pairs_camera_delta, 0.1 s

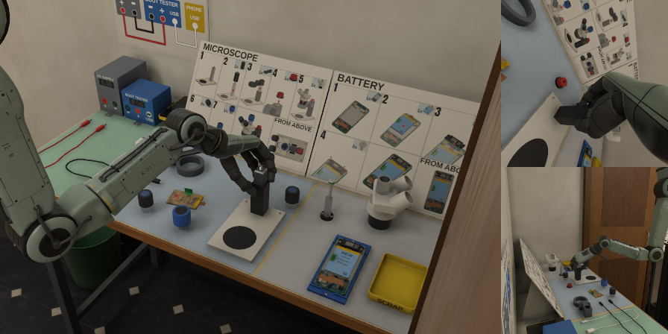R 14 41 1242, 48 82 33, 44 -54 71, 28, tips 19 32 148, 28 79 150, 5 80 150, -16 73 145. Base. Camera 863, 1 -81 -59

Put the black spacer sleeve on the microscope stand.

position x=+0 y=+5 z=+4 rotation rx=+0.0 ry=-0.1 rz=+0.0 grip=-15 thumb thumb_x=+1 thumb_y=+35 thumb_z=-13 index index_x=-1 index_y=-23 index_z=-8 middle middle_x=+0 middle_y=-13 middle_z=-5 ring ring_x=+0 ring_y=-1 ring_z=+0 | base forward=+0 left=+0 turn_left=+0.0
